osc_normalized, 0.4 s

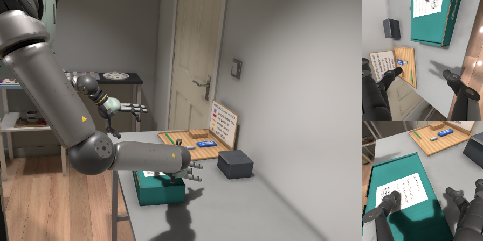R 531 54 85, 17 78 -60, 97 -25 -4, 100, tips 0 -60 145, 23 102 129, 0 57 146, -23 102 129. L 379 256 183, 67 1 -75, -75 0 -67, 87, tips 0 53 146, 23 -103 129, 0 -51 147, -23 -102 129. Base. Camera 253 -997 695, 25 90 -35, 97 -24 8

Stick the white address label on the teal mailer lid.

[-0.092, -0.013, 0.114, -0.044, -0.105, -0.066, -0.58, 0.000, 0.000, 0.000, 0.000, 0.000, 0.000, 0.000, 0.000, 0.000, 0.000, 0.000, 0.000, -0.035, 0.141, 0.062, -0.001, -0.048, -0.002, -0.43, 0.000, 0.000, 0.000, 0.000, 0.000, 0.000, 0.000, 0.000, 0.000, 0.000, 0.000, 0.000, 0.000, 0.000, 0.000]
